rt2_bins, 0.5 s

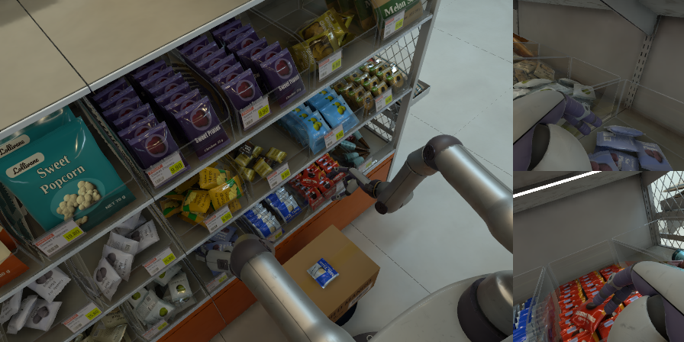R 646 -213 125, 43 70 -58, 88 -48 8, 76, tips 16 6 137, 27 99 138, 6 98 138, -11 30 88. L 674 255 119, 68 -26 -68, -42 -91 -7, 105, tips 16 9 137, 28 -112 138, 5 -112 138, -11 -31 88. Camera 26 344 1327, 56 -24 -79, -51 -85 -10

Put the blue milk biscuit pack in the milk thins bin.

0 56 163 105 127 128 188 69 128 127 128 128 128 128 128 128 128 128 128 128 46 116 135 127 120 117 1 128 128 128 128 128 128 128 128 128 128 128 128
